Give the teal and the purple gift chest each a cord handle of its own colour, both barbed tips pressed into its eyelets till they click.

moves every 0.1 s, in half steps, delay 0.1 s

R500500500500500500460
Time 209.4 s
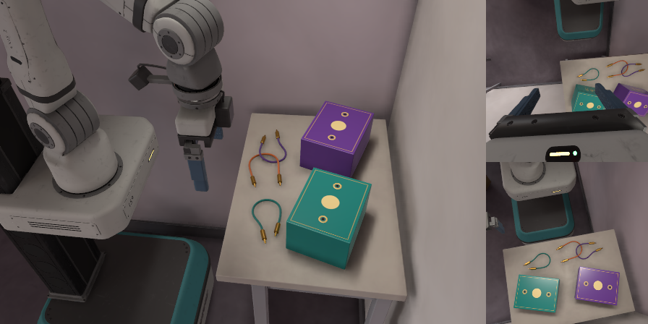C545 R477621374500600500514500599110e402535421

R503506501497506499460
R506516504494516496460
R512532511489524493500
R520550514487530492460
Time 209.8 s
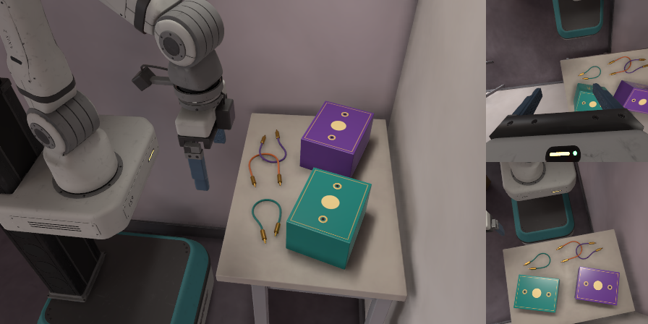C545 R478623375501600497521502598097e402535421

R526566519487534492460
R528572520486538490460
R527572522486538490460
R527572522487536488463
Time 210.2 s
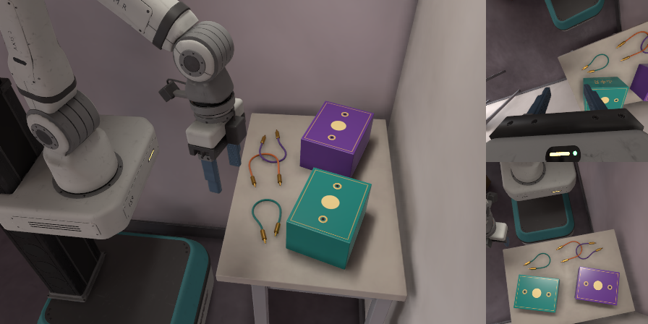C545 R483636379505599486545510589061e404535421

R527574522487536488500
R529574522487538488500
R529572522490538489500
R529572522492538488500
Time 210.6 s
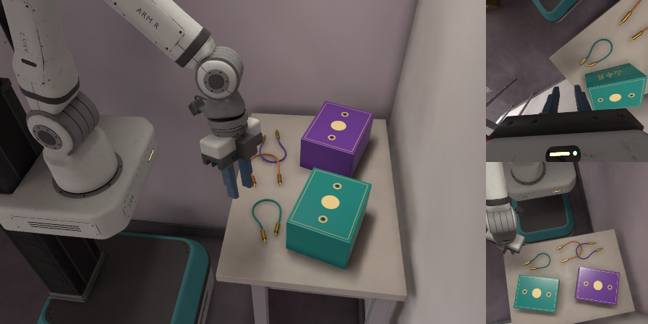C545 R489651383508596475567513573028e413536419

R526572521492538488500
R526572521491538486500
R526574519493538486500
R523576517495538485500
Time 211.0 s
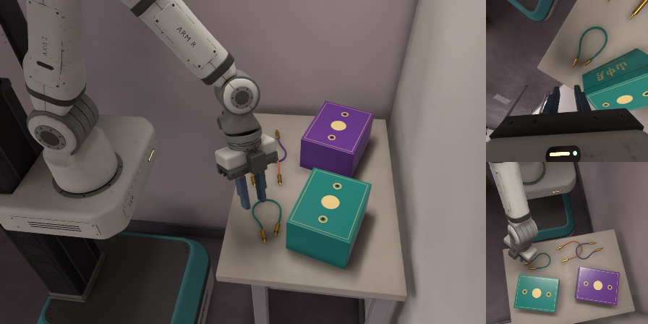C545 R495666387509594467585511552028e428540418

R515574514495538487500
R509572507498538488500
R503558503498532488500
R500540500496526489500
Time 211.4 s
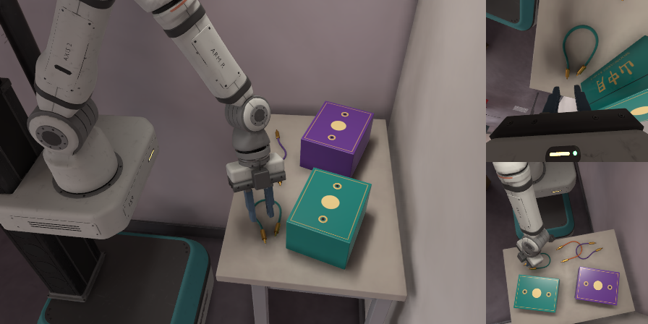C545 R498681390507592462596504528028e444547419

R500520500497518492500
hold
hold
R498498501
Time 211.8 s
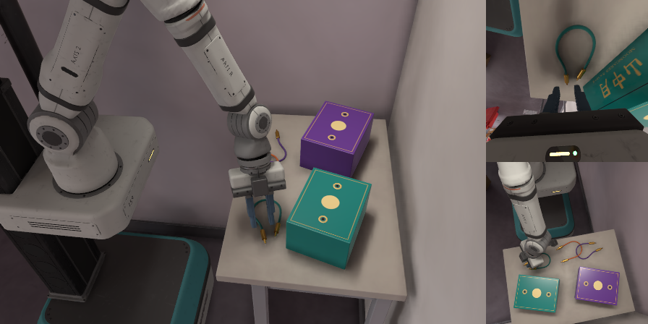C545 R498685390507591460598500518028e449550419

hold
hold
R500502500500500500495
R499514498
R501528497
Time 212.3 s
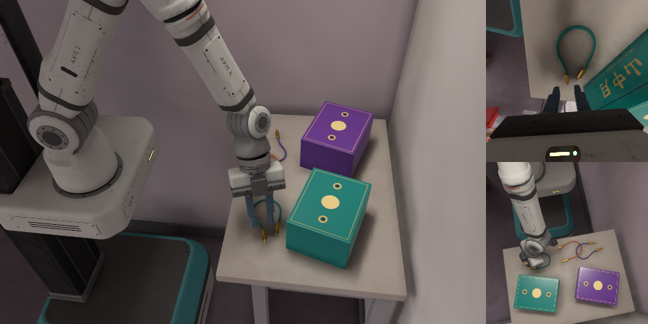C545 R497685390507591460598500518027e449550419

R501536497
R499536498
R500530500
R500522500
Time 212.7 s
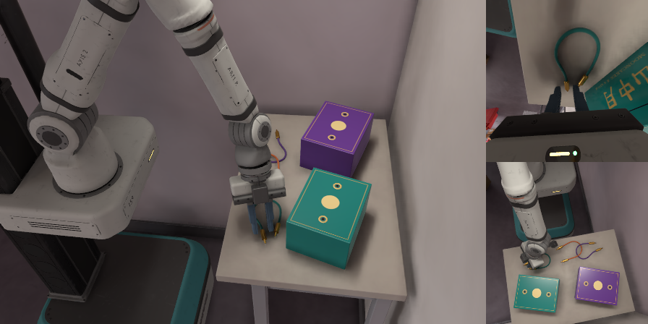C545 R498692389507591460598500518023e454554418

R500518500
R498514501
R500512500
R500514500500500500500
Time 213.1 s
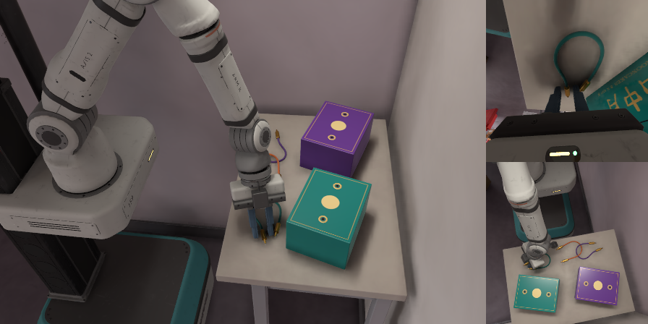C545 R498695389508591460598500518023e457556418

hold
hold
hold
R499508503502500499477
R498502505
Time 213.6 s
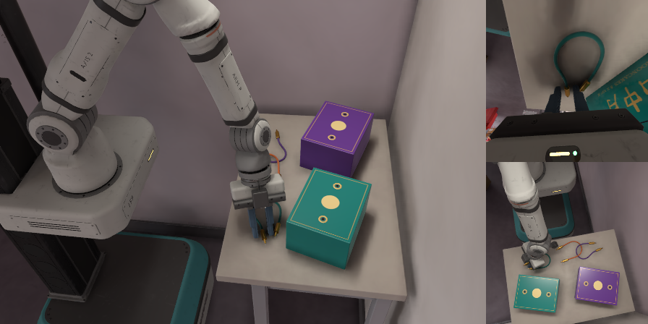C545 R498695389507591459598500518023e457556418

hold
hold
hold
hold
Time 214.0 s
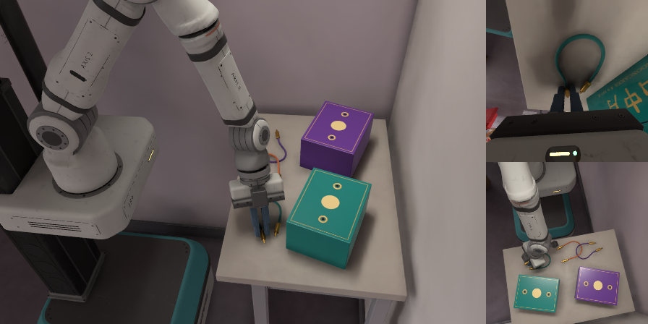C545 R497695390507591459598500519010e457556418

R504486494
R508468487504500499500
R510438475506502498500
R514416468507504495500
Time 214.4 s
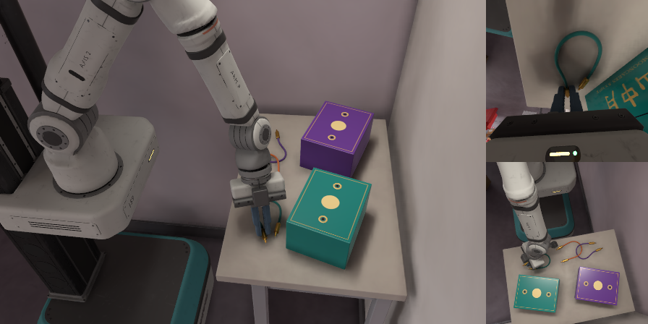C545 R498692389508591460598500518009e454554418

R518400460511504494500
R518396460513502495500
R515394463518502496500
R513394470520502497500
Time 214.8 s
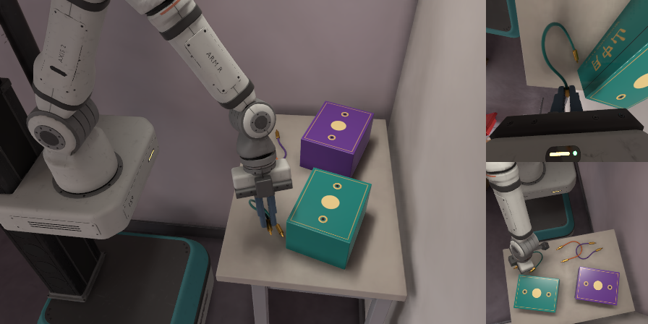C545 R501673381510594467599495516009e439545415

R511398482525500498500
R506406492529498498500
R503414497531498498500
R502416499534496499500
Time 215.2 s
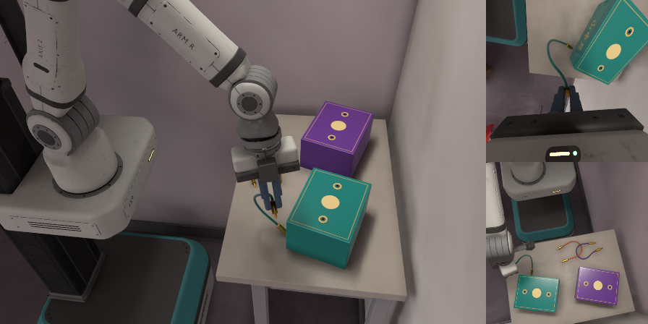C545 R503652377512598483599491514009e426540413

R504408501534496499500
R507400502535496498500
R510396505537496498500
R517400507537494496500
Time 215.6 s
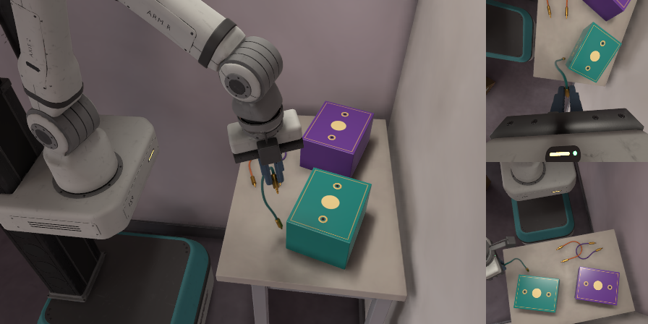C545 R504634377513599507598486513009e421538412

R529414511537494496500
R539430514537496498500
R551450520538496500500
R559466524538496500500
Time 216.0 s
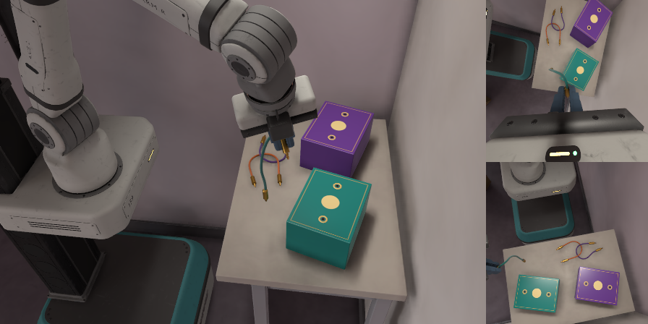C545 R509615379515594532597480513009e424540408

R563494529536496500500
R565520528535498503500
R562540527532500506500
R558550527530500507500
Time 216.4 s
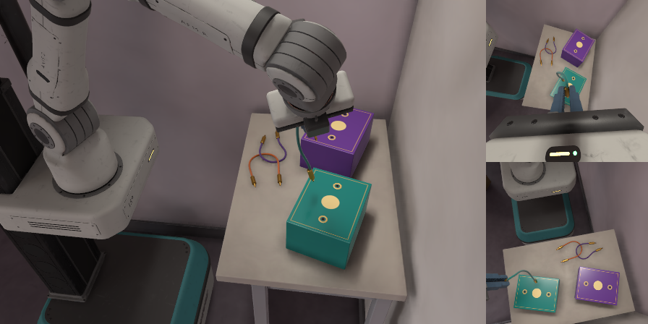C545 R522612385513583555597478510009e437547400

R548560523527500505500
R538570519528502507500
R525586512527502510500
R514598504527502512500
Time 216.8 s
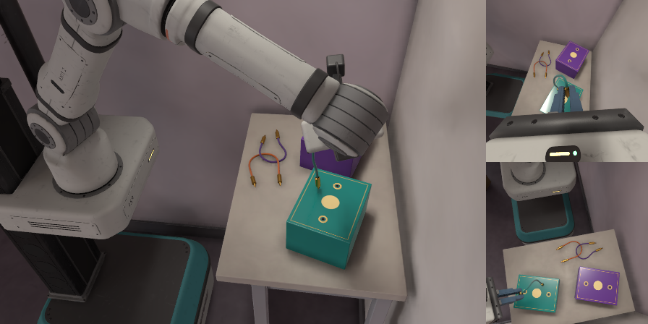C545 R532624389509570571598482506009e450557393

R497606491528502514500
R484604478531502515500
R476598466531502515500
R476588462528504514500
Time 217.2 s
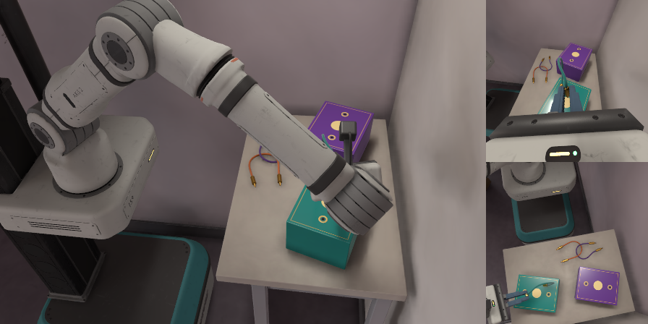C545 R532645388504555583600490502009e460570384

R482566466521502512500
R489540474516502509500
R495518487
hold
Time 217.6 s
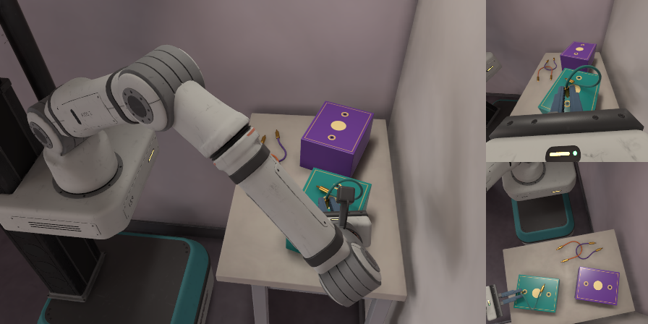C545 R529659381501541591600499499009e466584374

R498500501500500500500
hold
hold
hold
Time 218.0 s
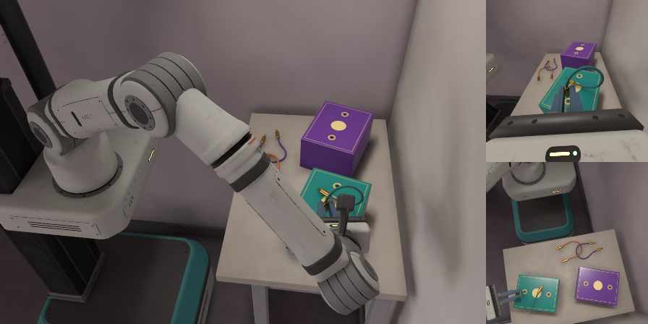C545 R528660381501540592600500499009e466585373

R499510503
R498522505
R498528507
R499522504
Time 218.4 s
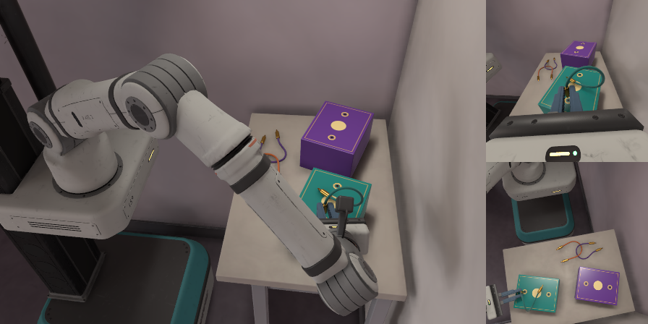C545 R528662381501540592600500499009e466586373

R501518502
R500514500
R500510500
hold
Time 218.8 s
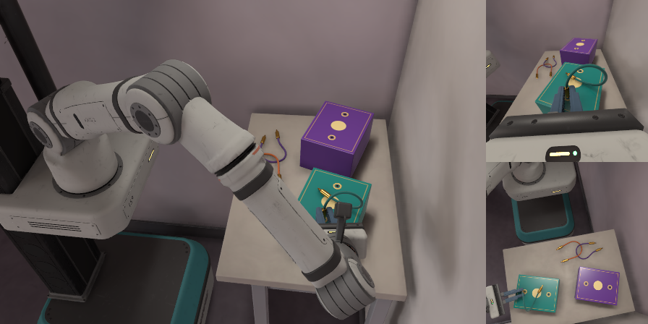C545 R528666382502539592600500499009e467588373

hold
hold
R501506502
R501512502498500501500
R501518504496500501500
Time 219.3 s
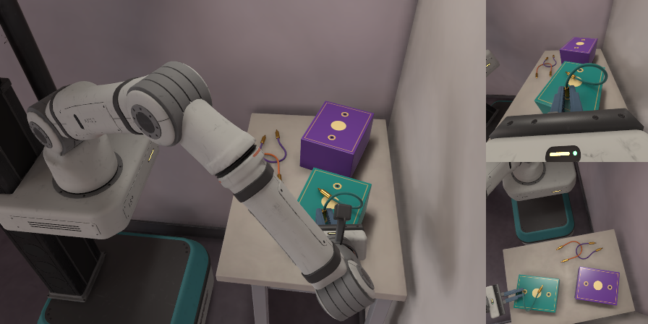C545 R528667382502539592600500499009e467588373

R501520504
R501518504496500499500
R501520504
hold
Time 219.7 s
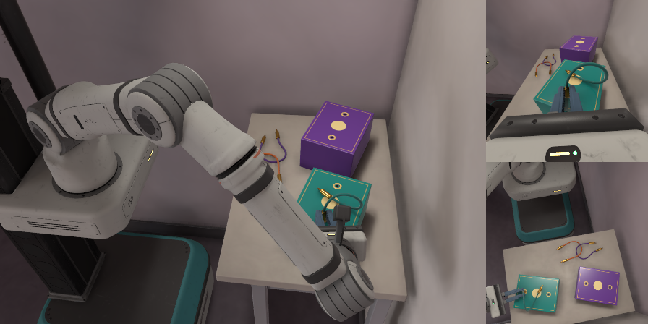C545 R528668382502540592600499499009e468589372

hold
R501508502498500501500
R500498500501500502500
R500496500
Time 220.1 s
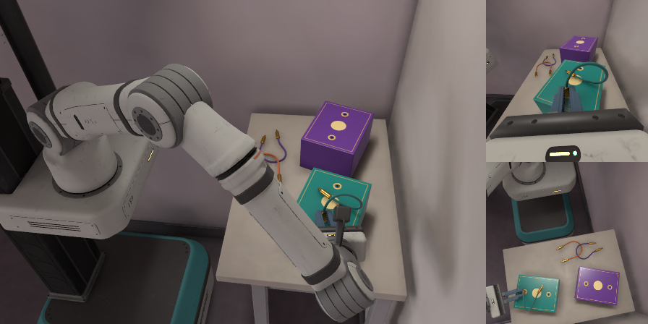C545 R528668382502539592600499499009e468589372

hold
hold
R500498500500500500510
hold
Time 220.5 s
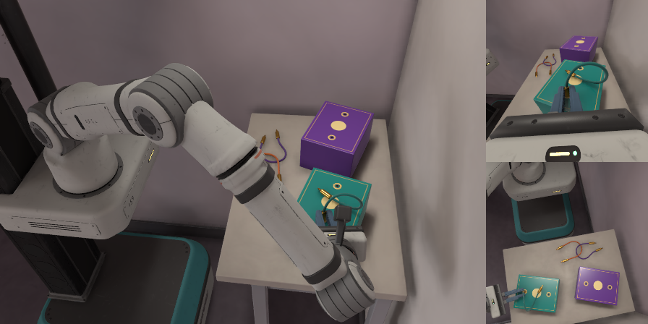C545 R528668382501540592600500499009e468589372

R500500500
R500500500500500500512
R499498498497498499500
R500494494494496500500
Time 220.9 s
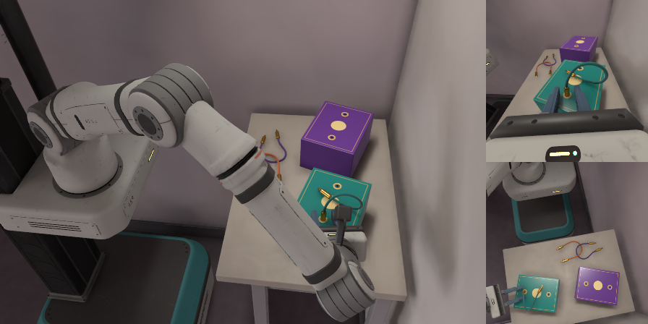C545 R528668382501540592600500499028e468589372

R500490487483492500500
R498488482471488502500
R499484479464486500500
R501484478462484500500
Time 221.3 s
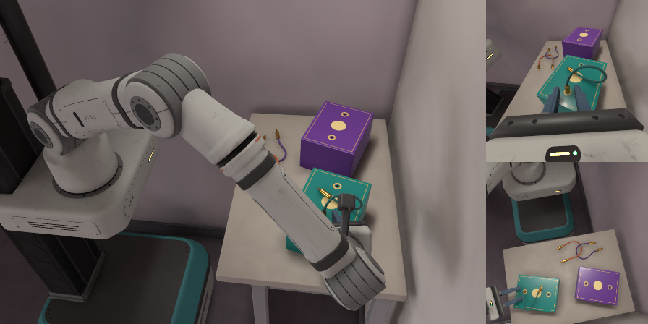C545 R528666379495553585600500505028e467586374

R504484482462484500500
R506484487462484500500
R510486499462484500500
R514490510462486500500
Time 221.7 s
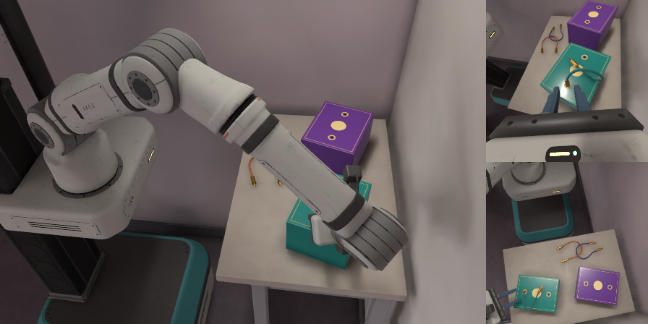C545 R529663375487573567599503516028e466580380

R518494521462486500500
R519494525462484500500
R520494527462484500500
R519494530461486499500
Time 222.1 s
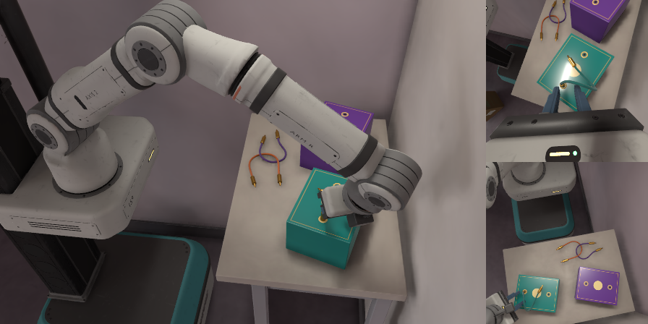C545 R533661380481588543596509525028e467574390

R516494528461488497500
R512496530460488495500
R508498529461490492500
R504500530463492490500
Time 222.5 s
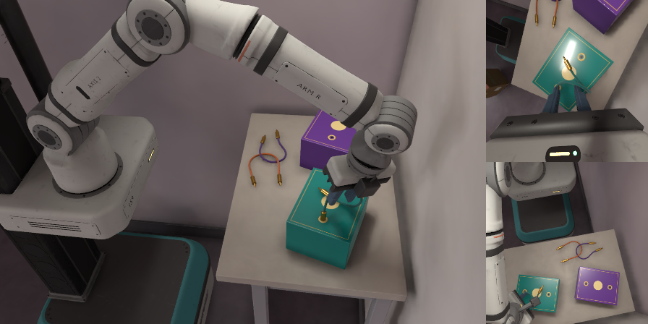C545 R536661385480597516594514530028e467568401

R498500530464492487500
R492502532463492485500
R488502532464492483500
R486504528466492480500
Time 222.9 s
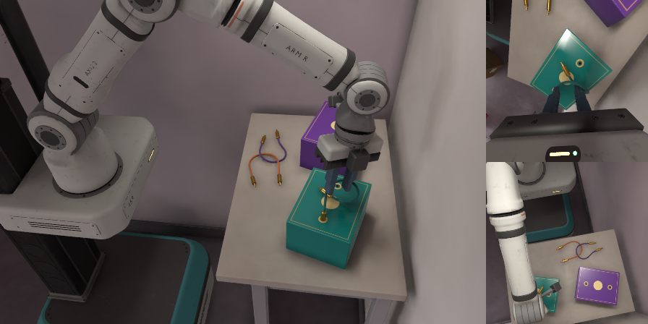C545 R535661392490599489594513532028e462560412

R485504524469492477500
R484504522472490474500
R482502517476490474500
R484502510482490479500
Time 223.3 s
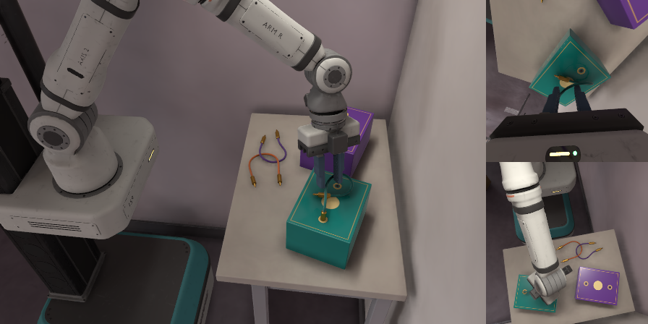C545 R532662397508594468593505536028e454553420

R491500503489494487500
R498500501
hold
hold
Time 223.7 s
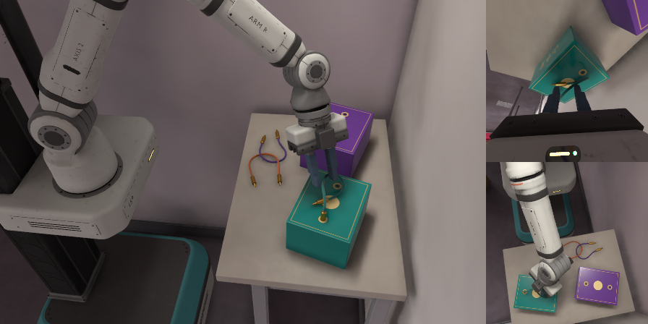C545 R531662397517591462592500539028e449550423

hold
hold
R499502498500510500500
R499502496500522500500
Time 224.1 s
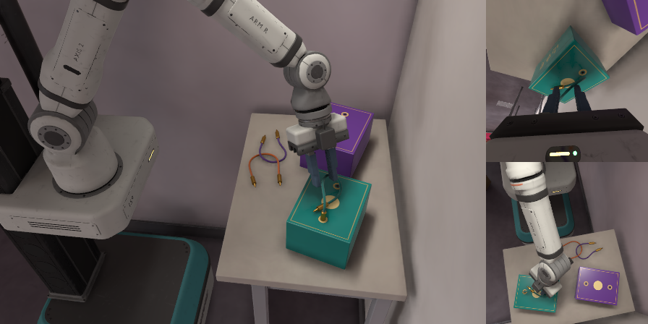C545 R531662397516591462592500539028e449550423

R500504494502532499500
R500506494502536499500
R497506492501538502500
R498504494501538502500
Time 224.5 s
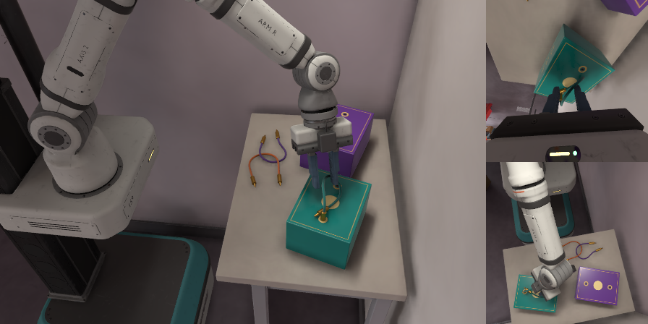C545 R531663396507591460599499517028e452552423

R498504494500538500500
R500506494500538500500
R498506494500538500500
R500506494500538500500
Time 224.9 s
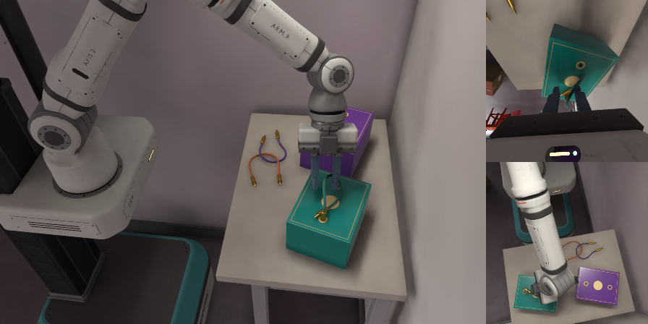C545 R531664395496591460599500490028e457555422

R498504494500538500500
R499506496500538500500
R499504496500538500500
R499504496500538500500
